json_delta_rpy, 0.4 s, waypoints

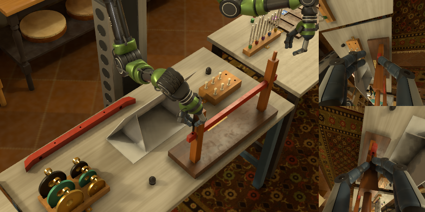R 606 -264 306, 0 20 -98, -95 -30 -6, 8, tips 0 -14 146, 12 9 145, -12 14 147. L 633 355 332, -23 -20 -95, 93 -33 -15, 28, tips 0 23 145, 12 -22 146, -12 -22 147. Base. Camera 1314 -1160 1587, -49 49 -72, 70 71 1

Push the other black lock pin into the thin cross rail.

{"right": {"position": {"x": 0.7, "y": 1.5, "z": -7.2}, "rotation": {"roll": -1.1, "pitch": 1.1, "yaw": 0.0}, "grip": 0.00, "thumb": {"thumb_x": 0.0, "thumb_y": 3.9, "thumb_z": -1.9}, "index": {"index_x": 0.0, "index_y": 0.9, "index_z": -0.1}, "middle": {"middle_x": 0.0, "middle_y": -7.5, "middle_z": -3.0}}, "left": {"position": {"x": -0.1, "y": 0.1, "z": 0.1}, "grip": 0.21, "thumb": {"thumb_x": 0.0, "thumb_y": -0.6, "thumb_z": -0.1}, "index": {"index_x": 0.0, "index_y": 0.1, "index_z": 0.2}, "middle": {"middle_x": 0.0, "middle_y": -0.3, "middle_z": -0.3}}}
